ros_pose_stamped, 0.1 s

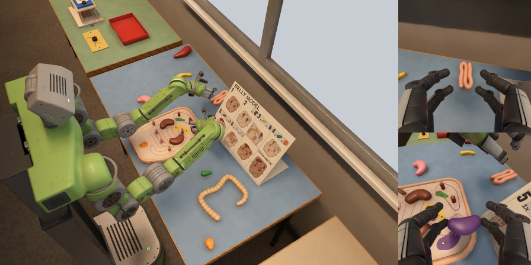R 623 94 99, 17 74 -65, 97 -23 0, 79, tips 18 -47 146, 18 48 147, -18 39 147, -18 -40 147. L 756 243 142, 79 17 -59, 20 -98 -1, 56, tips 18 36 147, 18 -36 147, -18 -30 147, -18 30 147. Base. Camera 125 -774 1316, 30 53 -79, 87 -49 0
right_pose: {position: {x: 0.6228, y: 0.0938, z: 0.0990}, orientation: {x: -0.710, y: -0.565, z: -0.331, w: 0.261}}
right_gripper: {position: 0.0793}
right_thumb: {thumb_x: 0.0184, thumb_y: -0.0474, thumb_z: 0.1464}
right_index: {index_x: 0.0184, index_y: 0.0479, index_z: 0.1465}
right_middle: {middle_x: -0.0184, middle_y: 0.0392, middle_z: 0.1468}
right_ring: {ring_x: -0.0184, ring_y: -0.0403, ring_z: 0.1469}
left_pose: {position: {x: 0.7563, y: 0.2427, z: 0.1415}, orientation: {x: -0.886, y: -0.090, z: -0.451, w: 0.049}}
left_gripper: {position: 0.0563}
left_thumb: {thumb_x: 0.0184, thumb_y: 0.0362, thumb_z: 0.1468}
left_index: {index_x: 0.0184, index_y: -0.0361, index_z: 0.1466}
left_middle: {middle_x: -0.0184, middle_y: -0.0300, middle_z: 0.1469}
left_ring: {ring_x: -0.0184, ring_y: 0.0298, ring_z: 0.1468}
base: {forward: 0.0000, left: 0.0000, turn_left: 0.000}

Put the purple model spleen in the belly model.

right_pose: {position: {x: 0.5936, y: 0.0882, z: 0.0961}, orientation: {x: -0.619, y: -0.663, z: -0.288, w: 0.307}}
right_gripper: {position: 0.0787}
right_index: {index_x: 0.0184, index_y: 0.0471, index_z: 0.1465}
right_middle: {middle_x: -0.0184, middle_y: 0.0229, middle_z: 0.1441}
right_ring: {ring_x: -0.0184, ring_y: -0.0233, ring_z: 0.1448}
left_pose: {position: {x: 0.7564, y: 0.2427, z: 0.1415}, orientation: {x: -0.887, y: -0.090, z: -0.451, w: 0.049}}
left_thumb: {thumb_x: 0.0184, thumb_y: 0.0359, thumb_z: 0.1470}
left_index: {index_x: 0.0184, index_y: -0.0366, index_z: 0.1464}
left_middle: {middle_x: -0.0184, middle_y: -0.0305, middle_z: 0.1469}
left_ring: {ring_x: -0.0184, ring_y: 0.0299, ring_z: 0.1468}
base: {forward: -0.0001, left: -0.0001, turn_left: 0.000}
